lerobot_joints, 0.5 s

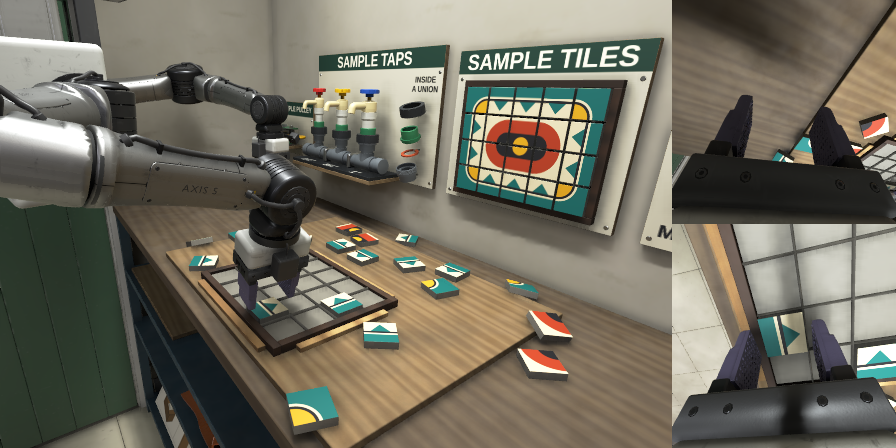R joints 86 131 -103 127 99 -74 -87, 138 -538 61, 5 27 -96, 98 -18 0, 54. L joints 99 -3 -102 85 101 -79 86, 461 -133 124, 0 0 -100, 0 -100 0, 60. Torso joints 243. Base. Camera -188 -984 352, 69 65 -32, 69 -72 2
{"right_j1.pos": 85.8, "right_j2.pos": 131.1, "right_j3.pos": -102.5, "right_j4.pos": 127.3, "right_j5.pos": 99.1, "right_j6.pos": -74.3, "right_j7.pos": -87.0, "right_grip.pos": 57, "left_j1.pos": 99.4, "left_j2.pos": -2.9, "left_j3.pos": -101.9, "left_j4.pos": 85.2, "left_j5.pos": 100.6, "left_j6.pos": -78.6, "left_j7.pos": 86.1, "left_grip.pos": 64, "t1.pos": 243.3, "forward.pos": 0.0, "left.pos": 0.0, "turn_left.pos": 0.0}

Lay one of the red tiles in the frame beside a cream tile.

{"right_j1.pos": 85.8, "right_j2.pos": 122.8, "right_j3.pos": -96.4, "right_j4.pos": 114.4, "right_j5.pos": 101.0, "right_j6.pos": -73.7, "right_j7.pos": -63.1, "right_grip.pos": 64, "left_j1.pos": 99.5, "left_j2.pos": -2.9, "left_j3.pos": -101.9, "left_j4.pos": 85.2, "left_j5.pos": 100.7, "left_j6.pos": -78.7, "left_j7.pos": 86.1, "left_grip.pos": 64, "t1.pos": 242.0, "forward.pos": -0.1, "left.pos": 0.0, "turn_left.pos": 0.0}
